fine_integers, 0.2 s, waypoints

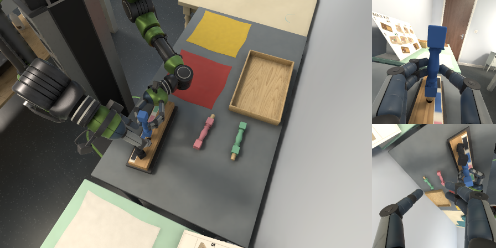R 493 -142 302, 20 41 -89, -97 0 -23, 43, tips 0 -31 145, 12 29 147, -12 30 146. L 387 -63 129, 50 -86 0, -86 -50 1, 17, tips 0 17 145, 12 -18 146, -12 -17 146. Base. Camera 759 -243 841, -34 34 -88, 71 71 0
49258,-14174,30245,-19441,18424,1927,4303,0,-3069,14527,1152,2927,14669,-1151,2962,14648,38735,-6329,12874,15837,-8996,15814,1702,0,1675,14468,1151,-1779,14608,-1152,-1696,14582,0,0,0

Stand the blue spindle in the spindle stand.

49278,-14173,30240,-19442,18427,1932,4282,0,-3074,14523,1151,3010,14660,-1152,2971,14642,38840,-6337,12428,15818,-8908,15940,237,0,320,13947,1151,-490,14128,-1151,-312,14076,2,-2,0
